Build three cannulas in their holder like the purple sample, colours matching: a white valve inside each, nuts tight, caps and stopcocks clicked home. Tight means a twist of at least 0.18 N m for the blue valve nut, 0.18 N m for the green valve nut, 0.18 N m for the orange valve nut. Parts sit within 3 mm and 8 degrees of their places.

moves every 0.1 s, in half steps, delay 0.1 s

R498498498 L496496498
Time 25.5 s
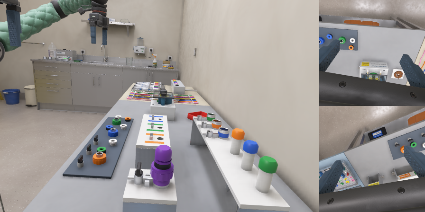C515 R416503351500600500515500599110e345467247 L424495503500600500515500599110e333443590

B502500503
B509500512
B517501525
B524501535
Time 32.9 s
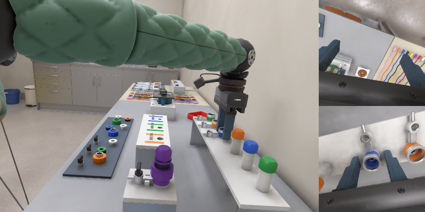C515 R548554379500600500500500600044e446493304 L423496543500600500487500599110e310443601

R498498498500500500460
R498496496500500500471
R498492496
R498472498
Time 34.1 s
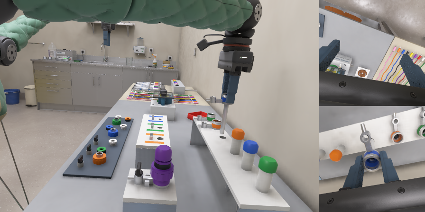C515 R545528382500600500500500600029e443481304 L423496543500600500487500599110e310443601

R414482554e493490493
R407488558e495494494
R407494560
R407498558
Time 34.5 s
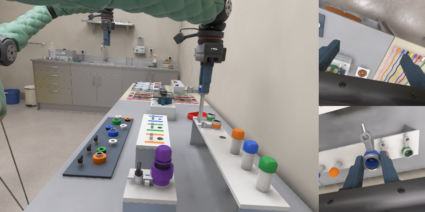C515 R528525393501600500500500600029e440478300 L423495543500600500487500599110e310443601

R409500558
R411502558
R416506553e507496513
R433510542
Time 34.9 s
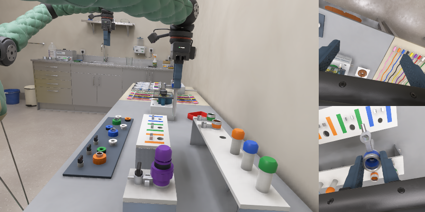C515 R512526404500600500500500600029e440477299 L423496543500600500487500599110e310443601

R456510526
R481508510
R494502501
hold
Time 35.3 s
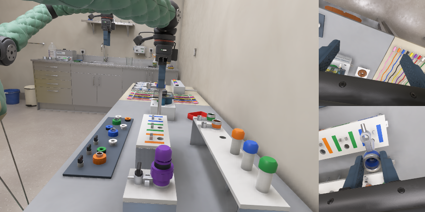C515 R502528410500600500500500600029e440477300 L423496543500600500487500599110e311443601

R498496498
hold
hold
R498496498
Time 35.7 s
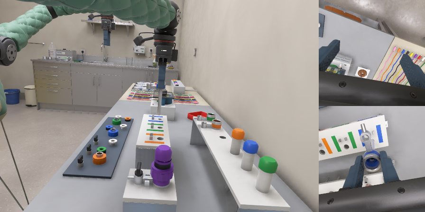C515 R502528411500600500500500600029e440477300 L423496543500600500487500599110e310443601

R498496498
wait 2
R500498498
R504500498
R506502497
R502506498
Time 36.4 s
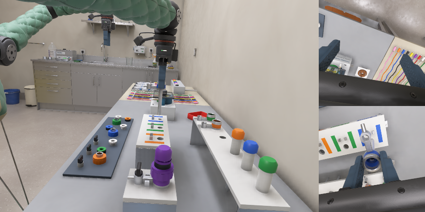C515 R503529411500600500500500600029e440477300 L423496543500600500487500599110e310443601

R500508498
R498508498
R498508498
R498508498
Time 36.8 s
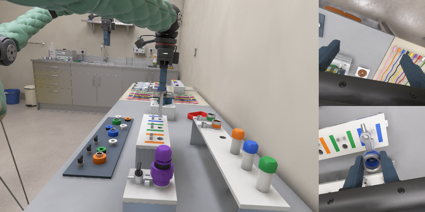C515 R503531411500600500500500600029e441478300 L423496543500600500487500599110e310443601

R498508496
R498508496
hold
hold
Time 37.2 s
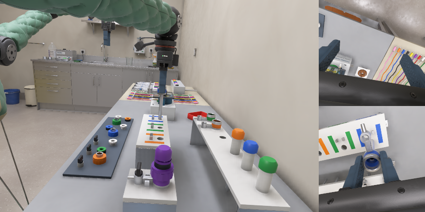C515 R503532411500600501500499600029e441479300 L423495543500600500487500599110e311443601

hold
R498496498
R498488498
R498486496
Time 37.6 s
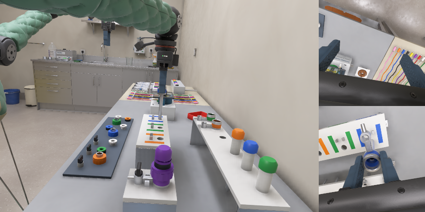C515 R503532411500600501500499600029e441479300 L423496543500600500487500599110e311443601

hold
hold
hold
R498496496
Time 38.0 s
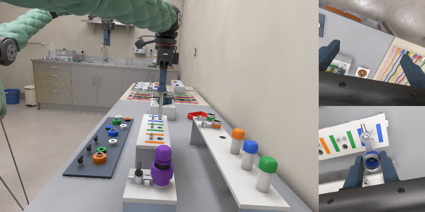C515 R503531410500600500500500600029e441478300 L423495543500600500487500599110e310443601

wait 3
R498498498
R498500498
R498504498
R500506498
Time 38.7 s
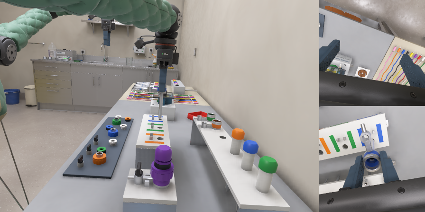C515 R503531410500600500500500600029e441478300 L423496543500600500487500599110e310443601

R500508498
R498508498
hold
hold
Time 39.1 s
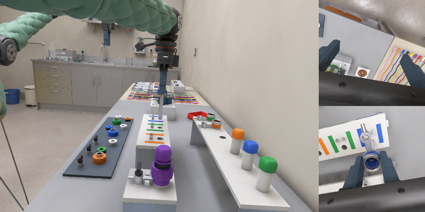C515 R503533410500600500500500600029e441479300 L423496543500600500487500599110e310443601

hold
R498524498e507508509
R498554498
R498580498
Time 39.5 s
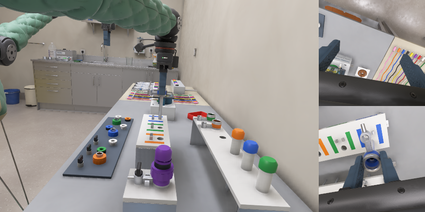C515 R503537411500600500500500600029e441481300 L423496543500600500487500599110e310443601

R500584498
R498568498
R498548498
R496522498
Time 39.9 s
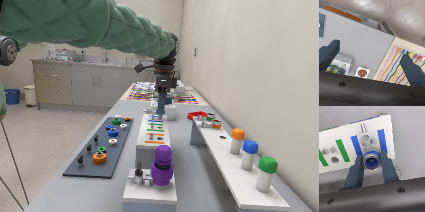C515 R503551411500600500500500600029e442487300 L423496543500600500487500599110e311443601

hold
R498498498
hold
R498498498500502500515
hold
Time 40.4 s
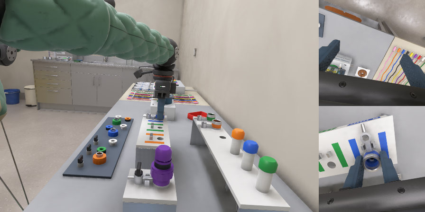C515 R503555411500600500500500600029e443489300 L423496543500600500487500599110e310443601

R498498498500500500500
hold
R498494498
R498476498
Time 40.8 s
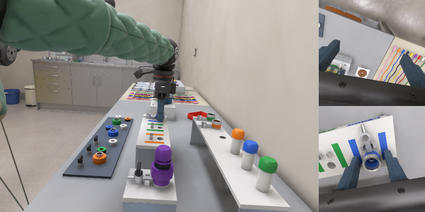C515 R503555411500600500500500600044e443489300 L423496543500600500487500599110e310443601

R502456498e503482512
R520452500
R540462503
R571474504
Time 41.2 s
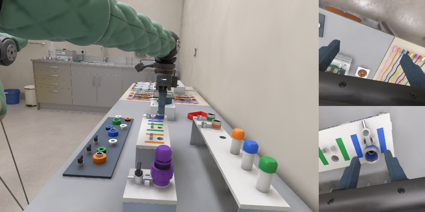C515 R505548411500600500500500600044e442485300 L423495543500600500487500599110e310443601

R591482506
R601490509e532504571
R601492507
R599492505
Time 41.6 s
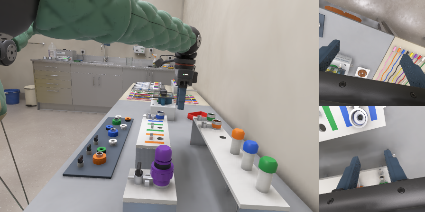C515 R525545413499600500500500600044e449485314 L423496543500600500487500599110e310443601

R591496506
R573498504
R548498502
R526498500
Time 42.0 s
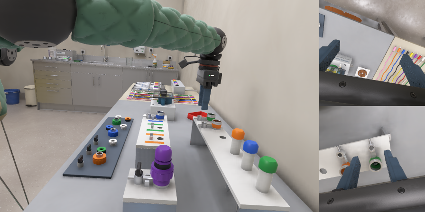C515 R543544414499600500500500600044e453487325 L423496543500600500487500599110e310443601

hold
hold
hold
R512518497
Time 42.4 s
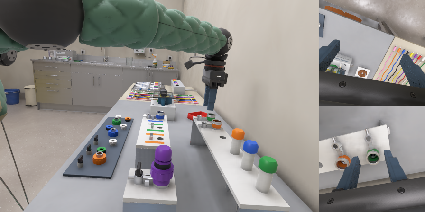C515 R545544415500600500500500600044e453487326 L423495543500600500487500599110e310443601

R524538498
R518550498
R506544497
R498526496
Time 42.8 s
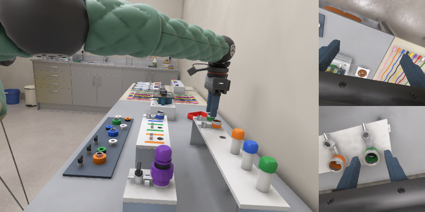C515 R549552415500600500500500600044e455492328 L423496543500600500487500599110e310443601

R496506496
hold
R498496498
R500498498500500500460
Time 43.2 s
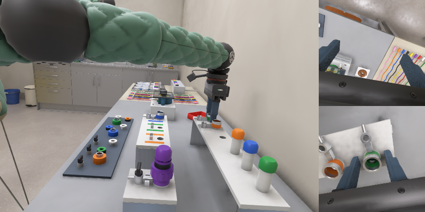C515 R548555414500600500500500600044e455493328 L423495543500600500487500599110e310443601

R500498498500500500460
R498496498500500500460
R498496498500500500470
R498492498
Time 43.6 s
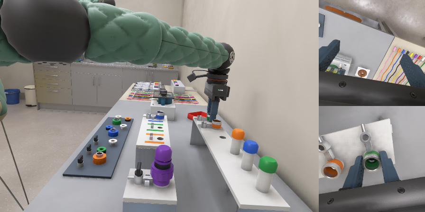C515 R549555414500600500500500600029e455493328 L423496543500600500487500599110e310443601

R498468498
R498438498e500476518
R498408498e498464520
R496394496e500460526
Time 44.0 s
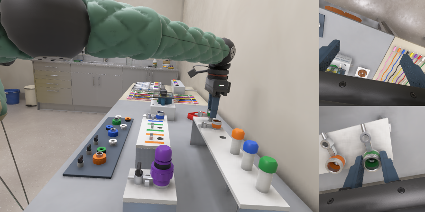C515 R549547414500600500500500600029e454487329 L423496543500600500487500599110e310443601

R494404497e498466522
R487422491
R462450477500500500500
R434470462
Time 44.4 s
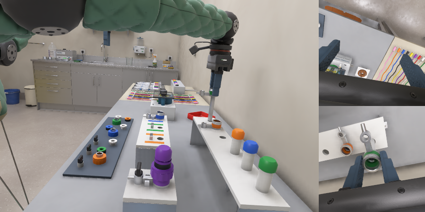C515 R547529414500600500500500600029e452480326 L423496543500600500487500599110e310443601

R409484448
R397492445e464498411
R390496441e460500409
R393502445e458502415
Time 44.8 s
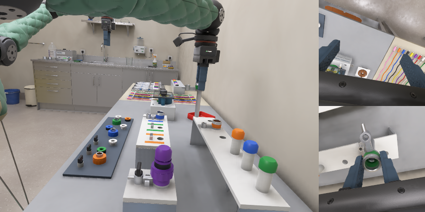C515 R528527404501600500500500600029e443478305 L423495542500600500487500599110e310443601

R397508447
R403512450
R426516458
R447516470
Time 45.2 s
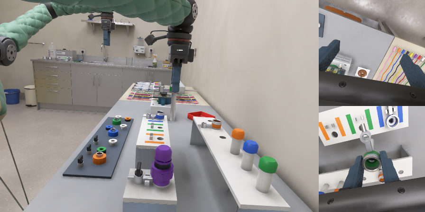C515 R508529393501600500500500600029e434479288 L423496543500600500487500599110e310443601

R473510486
R490504495
hold
hold
